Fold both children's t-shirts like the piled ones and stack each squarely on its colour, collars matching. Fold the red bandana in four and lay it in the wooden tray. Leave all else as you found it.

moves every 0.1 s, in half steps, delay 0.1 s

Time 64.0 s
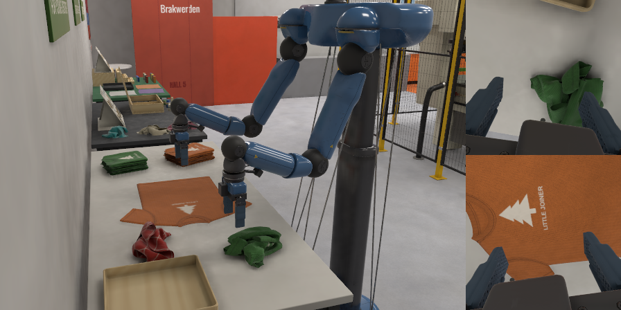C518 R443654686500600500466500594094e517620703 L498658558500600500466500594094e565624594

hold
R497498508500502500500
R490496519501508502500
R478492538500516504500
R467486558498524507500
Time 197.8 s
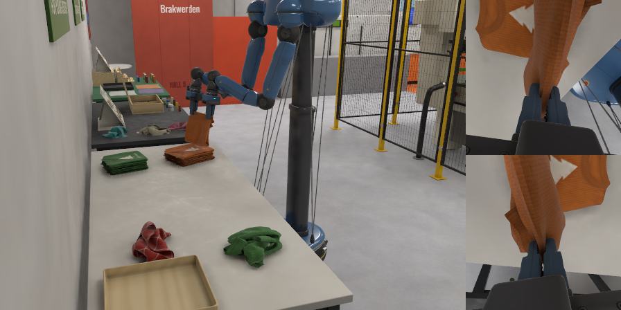C518 R439645869487599488427483434008e515616902 L464644840487599489574517565011e540614817

hold
hold
hold
hold
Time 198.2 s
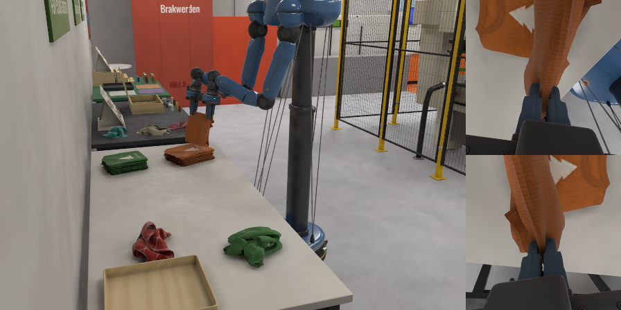C518 R439645869487599488427483434008e515616902 L464644840487599489574517565011e540614818

hold
hold
hold
hold
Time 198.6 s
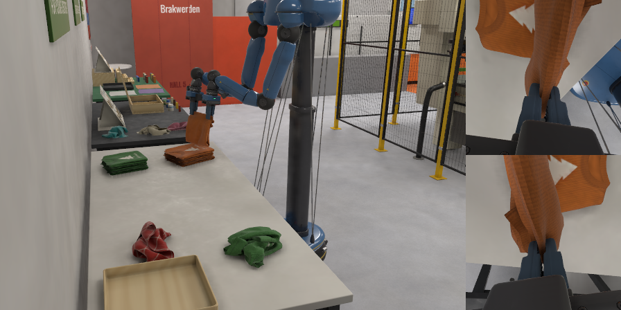C518 R439645869487599488427483434008e515616902 L464644840487599489574517565011e540614818

R506500504 L506498504
R513500510499500503500 L513498510
R521498520 L522500519498498501500
R530498527499500503500 L530500527496500501500
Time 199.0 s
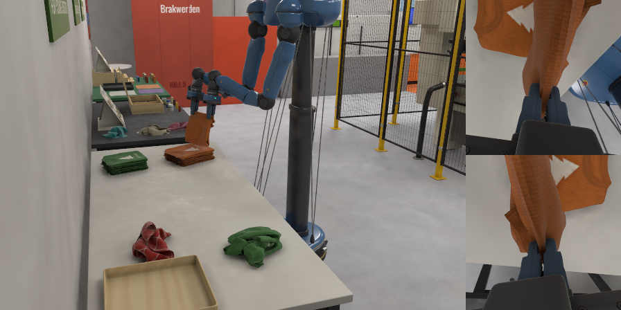C518 R440645870486598488427482434008e517617903 L466644842487599489574517566011e541614818

R532500528499500503500 L532500528497500503500
R532500526499500503500 L532500526
R528500523499500503500 L526500524499500503500
R524500523497500503500 L524500523497500503500
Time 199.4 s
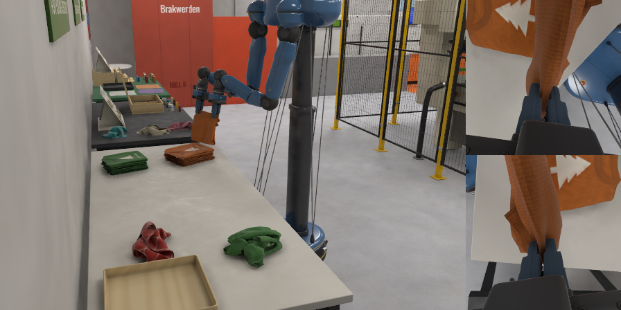C518 R447644876484598487427480434008e525618907 L472644848485598487573520565011e545615818

R521500520 L522500519
R519502516498500501500 L522502517498498501500
R518504514 L518504514
R517508515499500503500 L516508513498500501500
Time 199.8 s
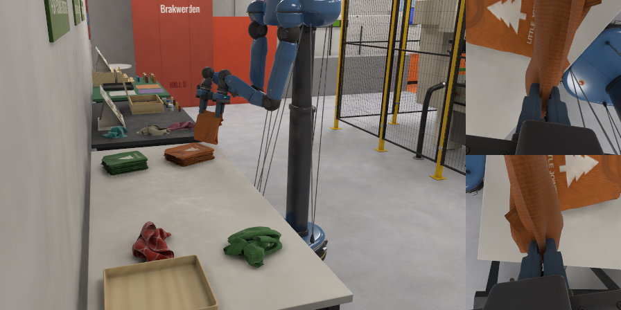C518 R452645880483597485427478435008e532619909 L477645852484598485573522565011e548616819

R514522514501500502500 L513522512
R511534511502500499500 L513534510502500499500
R504528505503500497500 L507528506
R497514497503500497500 L499514498503500497500
